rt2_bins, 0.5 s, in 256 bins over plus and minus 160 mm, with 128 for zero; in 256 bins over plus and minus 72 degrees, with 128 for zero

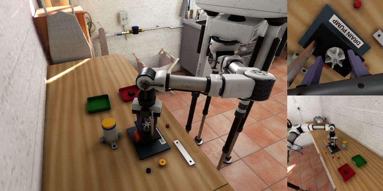R 737 -56 1020, 0 0 -100, -53 85 0, 54. Base. Camera 1114 306 1561, -57 -57 -60, -70 72 -2

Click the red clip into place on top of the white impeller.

0 128 128 151 128 128 128 126 128 128 128
